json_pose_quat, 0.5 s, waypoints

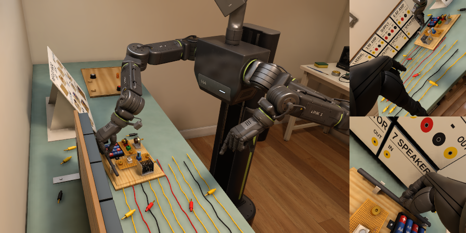R 639 17 58, -1 1 -100, 99 -17 -1, 0, tips 12 39 101, 20 39 104, 4 42 104, -8 34 49, -18 34 44. L 379 362 181, 0 0 -100, -91 42 0, 60, tips 13 11 103, 13 -88 104, 5 -36 62, -9 -33 56, -18 -33 51. Base. Camera 1000 785 679, -57 -67 -48, -78 62 8
{"right": {"position": [0.639, 0.017, 0.058], "rotation": [0.005, -0.764, -0.645, 0.000], "gripper": 0.000, "thumb": [0.012, 0.039, 0.101], "index": [0.020, 0.039, 0.104], "middle": [0.004, 0.042, 0.104], "ring": [-0.008, 0.034, 0.049], "little": [-0.018, 0.034, 0.044]}, "left": {"position": [0.379, 0.362, 0.181], "rotation": [0.000, 0.538, -0.843, 0.001], "gripper": 0.060, "thumb": [0.013, 0.011, 0.103], "index": [0.013, -0.088, 0.104], "middle": [0.005, -0.036, 0.062], "ring": [-0.009, -0.033, 0.056], "little": [-0.018, -0.033, 0.051]}, "base": [0.000, 0.000, 0.000]}

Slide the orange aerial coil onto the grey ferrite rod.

{"right": {"position": [0.638, 0.017, 0.070], "rotation": [0.005, -0.764, -0.646, 0.002], "thumb": [0.022, 0.081, 0.063], "index": [0.013, 0.016, 0.087], "middle": [0.002, 0.019, 0.086], "ring": [-0.009, 0.035, 0.048], "little": [-0.018, 0.035, 0.043]}, "left": {"position": [0.379, 0.361, 0.181], "thumb": [0.013, 0.010, 0.103], "index": [0.013, -0.089, 0.104], "middle": [0.005, -0.036, 0.063], "ring": [-0.008, -0.033, 0.056], "little": [-0.018, -0.033, 0.050]}}
